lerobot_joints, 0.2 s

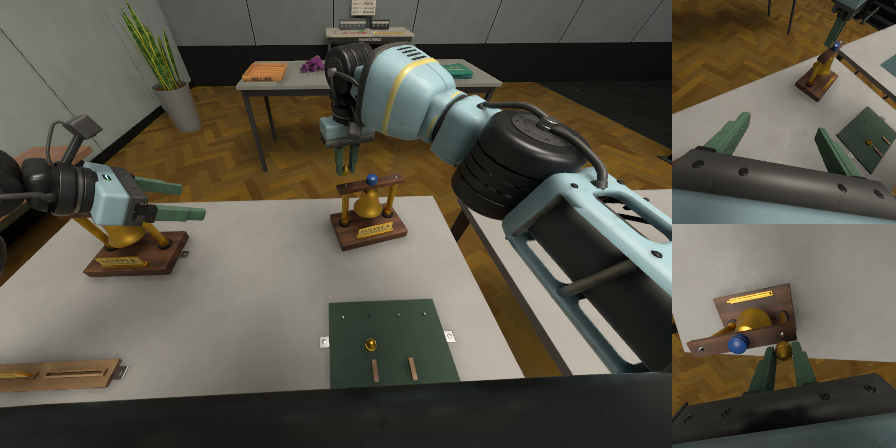R joints 116 -2 -84 36 -92 97 -159, 639 -48 1046, 0 1 -100, -28 96 1, 23. L joints 56 62 -16 125 -97 70 -1, 487 261 1086, 53 -55 -64, -72 -70 1, 90. Torso joints 451. Base. Camera 167 -3 1364, 67 -3 -74, -4 -100 0
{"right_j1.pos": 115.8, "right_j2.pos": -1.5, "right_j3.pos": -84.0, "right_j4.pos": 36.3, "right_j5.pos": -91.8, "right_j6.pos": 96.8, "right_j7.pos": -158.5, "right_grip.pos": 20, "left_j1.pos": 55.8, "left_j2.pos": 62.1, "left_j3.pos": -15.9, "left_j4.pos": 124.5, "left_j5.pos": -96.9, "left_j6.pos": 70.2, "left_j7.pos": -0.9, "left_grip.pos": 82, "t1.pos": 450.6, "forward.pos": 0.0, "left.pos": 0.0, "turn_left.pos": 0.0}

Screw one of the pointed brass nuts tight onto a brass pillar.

{"right_j1.pos": 115.8, "right_j2.pos": -1.5, "right_j3.pos": -84.1, "right_j4.pos": 36.3, "right_j5.pos": -91.9, "right_j6.pos": 96.7, "right_j7.pos": -158.4, "right_grip.pos": 16, "left_j1.pos": 55.8, "left_j2.pos": 62.1, "left_j3.pos": -15.9, "left_j4.pos": 124.5, "left_j5.pos": -96.8, "left_j6.pos": 70.2, "left_j7.pos": -1.0, "left_grip.pos": 82, "t1.pos": 450.6, "forward.pos": 0.0, "left.pos": 0.0, "turn_left.pos": 0.0}
